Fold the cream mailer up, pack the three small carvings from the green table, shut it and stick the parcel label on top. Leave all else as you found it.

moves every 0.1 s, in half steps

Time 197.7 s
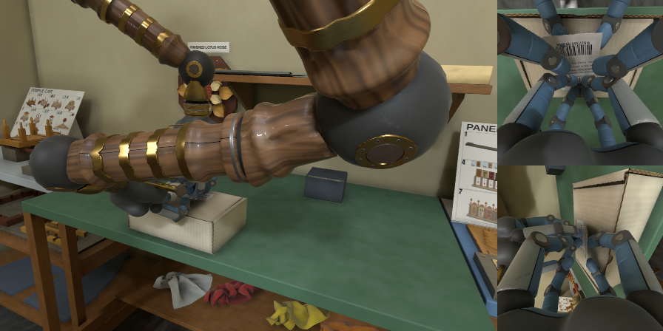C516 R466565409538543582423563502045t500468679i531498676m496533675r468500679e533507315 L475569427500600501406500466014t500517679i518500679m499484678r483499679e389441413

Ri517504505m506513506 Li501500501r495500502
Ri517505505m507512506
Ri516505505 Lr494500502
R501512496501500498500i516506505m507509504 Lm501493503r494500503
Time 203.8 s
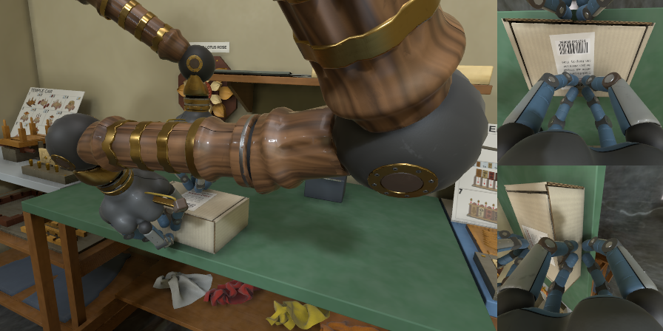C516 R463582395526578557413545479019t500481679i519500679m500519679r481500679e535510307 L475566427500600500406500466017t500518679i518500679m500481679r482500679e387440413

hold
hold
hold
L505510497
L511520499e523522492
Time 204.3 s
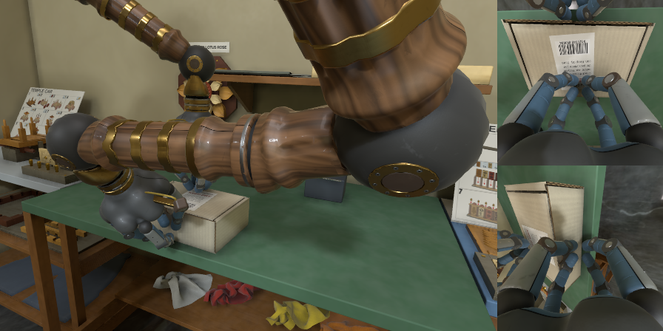C516 R463582395526578557413545479020t500480679i519500679m500519679r481500679e535510307 L475567427500600500406500466017t500518679i518500679m500482679r482500679e388440413

Rt500500499 L509520496
L504514495
L496512486i500499500
L490510476
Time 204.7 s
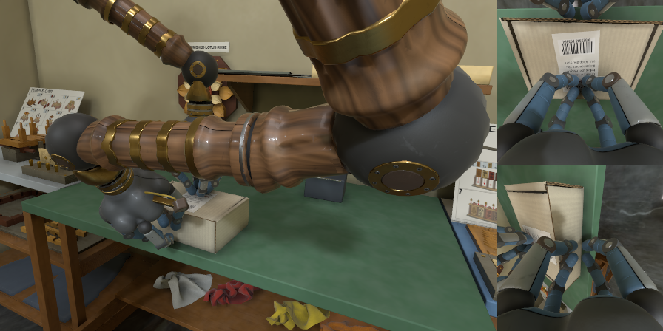C516 R463582395526578557413545479019t500480678i519500679m500519679r481500679e535510307 L476569426500600500406500466015t500518679i517501678m499483678r483500678e390442412

L488512470i501499500m501498501
L486510469m502498501r499501501
L486510467i502499501m503497502e500504500
L486510469r498502502e500504500
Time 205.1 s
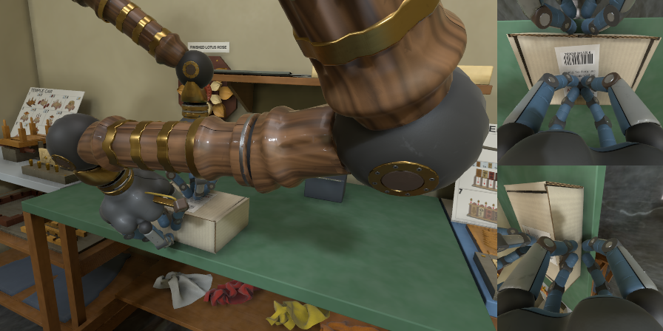C516 R463582395526578557413545479020t500480678i519500679m500519679r481500679e535510307 L474570421500600501406501466013t500517678i517499678m498484678r483499678e388440413

L486510469t500502501m504497502e500504500
L484510468m504497502e500502500
L486510469i502501501m504496502r497503502e500508500
L486510469e500508500
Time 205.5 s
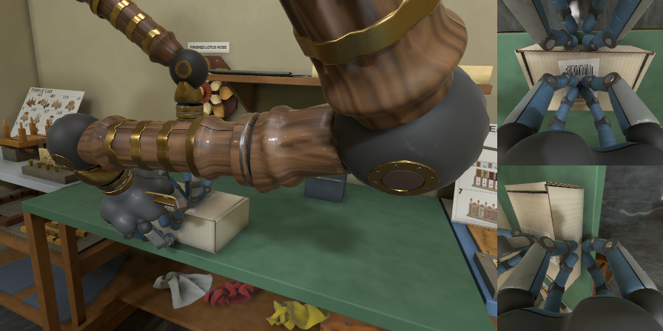C516 R463582395526578557413545479020t500480678i519500679m500519679r481500679e535510307 L472570415500600501406501466015t500518679i518499679m500483678r483499678e388437413

L484510467t500501501
L486510469t500501501i501501501r497503502
L489510478
Lr497503502
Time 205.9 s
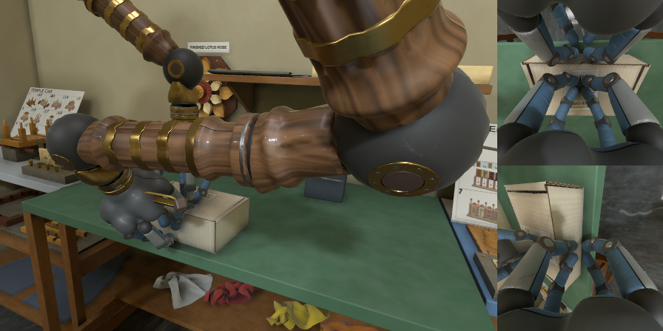C516 R463582395526578557413545479020t500480678i519500679m500519679r481500679e535510307 L471570411500600501406501466016t500518679i518500679m500482679r483499679e387436413

hold
hold
R494500490t500494501i507500500m500507500r494500500 L497494497t500507500i507501500m502492501r491503501
R491498481t500489501i512500500m500512500r488500500 L496476499t500514500i514501500m502485501r484503501
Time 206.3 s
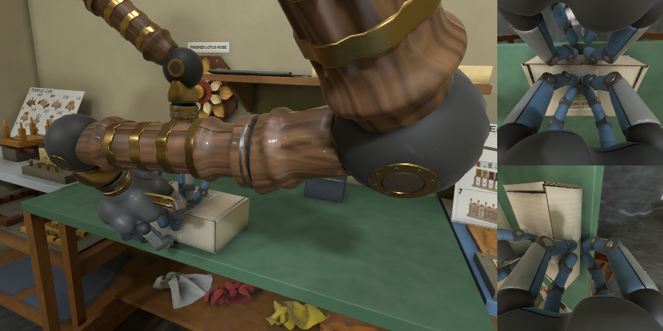C516 R462582394526578557413544479026t500476679i522500679m500522679r478500679e535510307 L470569411500600500406500466025t500522679i521500679m502478679r478502680e387436413

R492490471t500485500i517500500m500516500r484500500e497502497 L496452507t500515500i516500500m500482500r481501500e489474503
R498480462t500484499i518500500m500518500r482500500e513498485 L490438514t500515499i516500500m498484499r484498499e482462505
R521466456t500483499i519500500m500519500r481500500 L464442525t500515499i516500500m498485499r485498499e458462509
R546454455t500483500i518500500m500519500r481500500 L436454536t500516500i517500500m498485500r485498500e436470513
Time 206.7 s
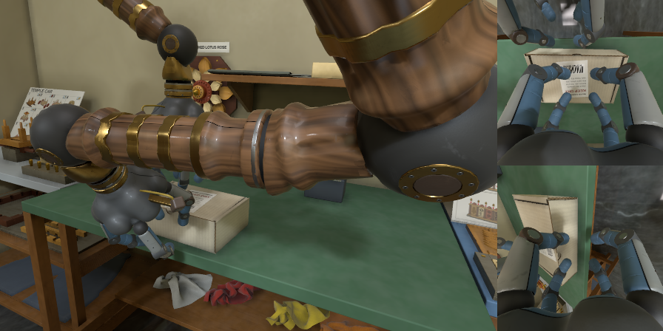C516 R465576385526578557413544479069t500455678i544500679m500544679r456500678e539510303 L465557415500600501406500466065t500543678i541500679m501458678r458501679e381428414

R562448457t500483500i518500500m500518500r481500500 L418464541t500517500i518500500m499483500r483499500e426470512
R572448460500500500500t500488500i513500500m500513500 L411472542t500514500i516500500m500485500r485500500e423472509
R576448459 L409474543t500509500m500490500r490500500e419476506
R578446460 L410474541e422480503
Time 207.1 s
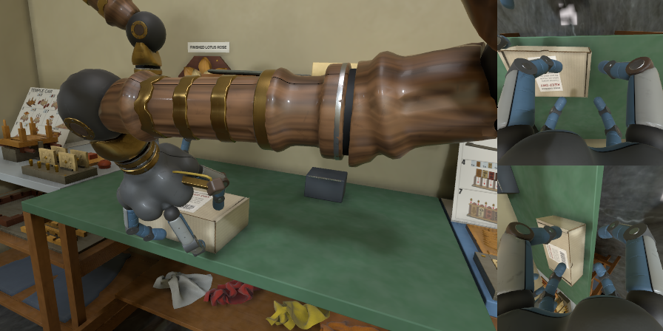C516 R481565377525578558413544479099t500441678i559500679m500559679r441500679e553499292 L446551424500600500406500466098t500559679i559500679m500441679r442500679e363420416

R576446459 L410474541e419482500
R573448462 L411474542e424484497
R561456467 L426478535e439486495
R546468476 L443486526e460490495
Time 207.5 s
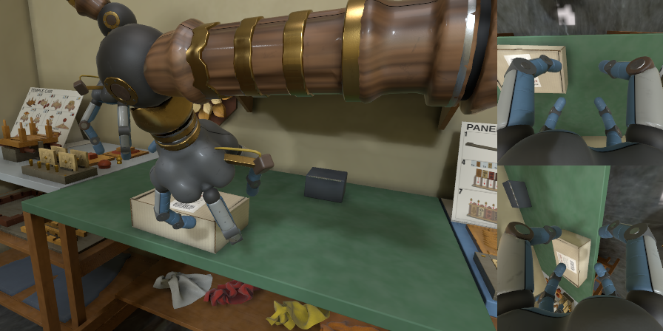C516 R495555369525578558413544479099t500440678i560500679m500560679r440500679e566485279 L429546432500600500406500466099t500560679i560500679m500441679r441500679e346415415

R525482486 L470492512
hold
hold
L498500499
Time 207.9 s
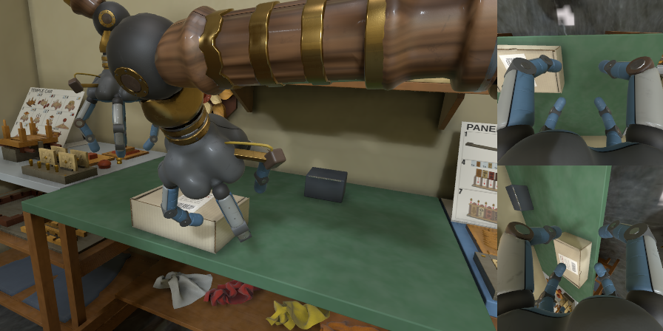C516 R498553369526578557413544479099t500440678i560500679m500560679r440500679e568482276 L426545434500600500406500466100t500560679i560500679m500441679r441500679e344414415

hold
hold
hold
hold
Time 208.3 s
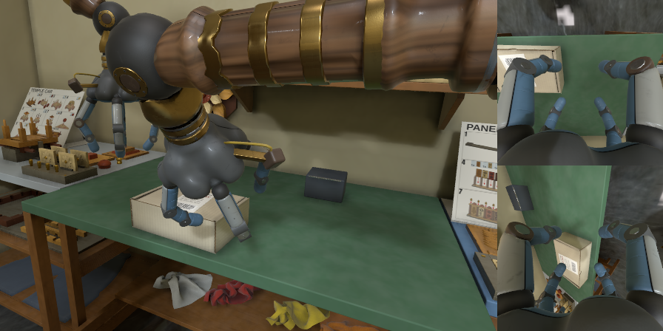C516 R497553368526578557413544479099t500440678i560500679m500560679r440500679e568483276 L426545434500600500406500466100t500560679i560500679m500441679r441500679e343414415

hold
hold
hold
hold
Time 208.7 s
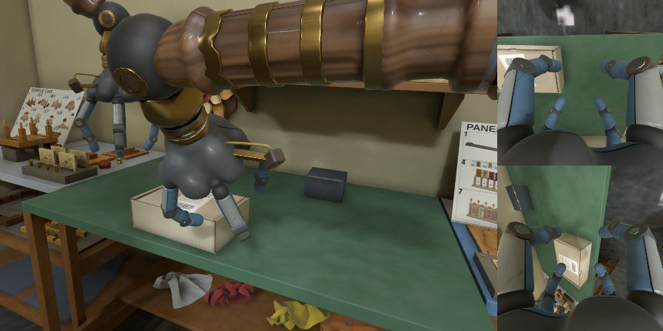C516 R497553369526578557413544479099t500440678i560500679m500560679r440500679e568483276 L426545434500600500406500466100t500560679i560500679m500441679r441500679e344414415

done
